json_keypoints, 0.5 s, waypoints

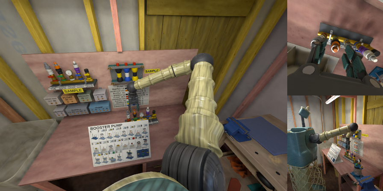R 599 -502 206, -1 0 -100, -60 -80 0, 56. Base. Head -49 35. Camera 108 -68 822, 53 -62 -58, -76 -65 0
{"arm": {"points": [600.2, -502.3, 326.1, 621.7, -471.3, 206.1, 576.3, -532.3, 206.2]}, "base": [0.0, 0.0, 0.000], "head": [-0.859, 0.618]}

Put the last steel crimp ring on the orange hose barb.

{"arm": {"points": [621.6, -517.0, 407.3, 643.2, -485.9, 287.2, 597.8, -546.8, 287.3]}, "base": [-0.1, 0.0, 0.000], "head": [-0.858, 0.619]}
